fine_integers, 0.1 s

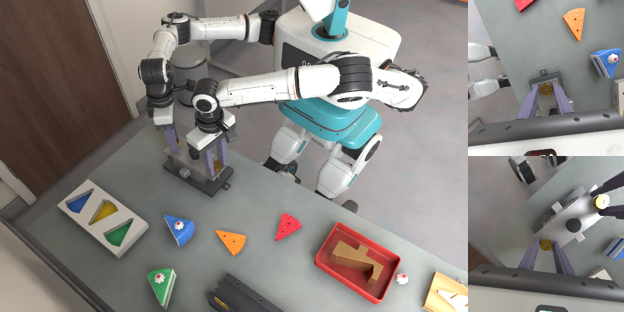R 528 -189 88, 0 0 -100, 61 79 0, 36. L 498 -31 88, 0 -1 -100, 100 4 0, 36. Camera 833 434 832, -41 -47 -78, -72 70 -5
52759,-18947,8809,10147,29710,70,3626,49834,-3073,8823,21702,22634,-29,3629

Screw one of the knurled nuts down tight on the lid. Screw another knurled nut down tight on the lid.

52763,-18952,8732,12646,28736,63,27,49833,-3061,8766,23564,20694,-22,29
